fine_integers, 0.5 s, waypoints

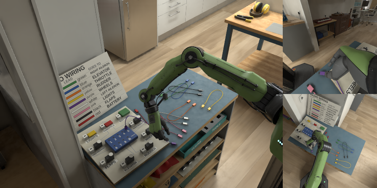R 387 -397 943, -46 30 -84, 66 75 -10, 9, tips 15 30 124, 16 64 126, 6 44 74, -10 40 66. Base. Camera 823 313 1941, -30 -69 -66, -90 44 -4
38686,-39694,94326,-9373,-23914,-1515,936,1510,2962,12431,1569,6390,12557,636,4406,7442,-981,4022,6621,0,0,0

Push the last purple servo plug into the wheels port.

38743,-39641,92519,-9315,-23878,-1596,941,1524,2962,12436,1560,6407,12560,633,4414,7443,-981,4018,6553,-1,0,-1
